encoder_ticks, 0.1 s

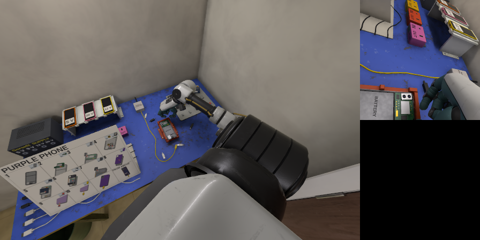R joints 0 41 101 66 -71 -34, 409 -349 69, -8 6 -100, 76 65 -2, 6, tips 17 32 106, 18 63 107, 7 43 75, -10 40 66, -22 39 60. Torso joints 425. Base. Head -47 55. Camera 42 -58 717, 39 -41 -82, -73 -68 0
2050,2518,3198,2796,1240,1661,6,17,32,106,18,63,107,7,43,75,-10,40,66,-22,39,60,425,0,0,2048,1515,2675

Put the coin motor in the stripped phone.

1913,2620,3255,2707,1442,1962,6,17,32,107,18,63,107,7,43,75,-10,40,65,-21,39,60,425,0,0,2048,1515,2675
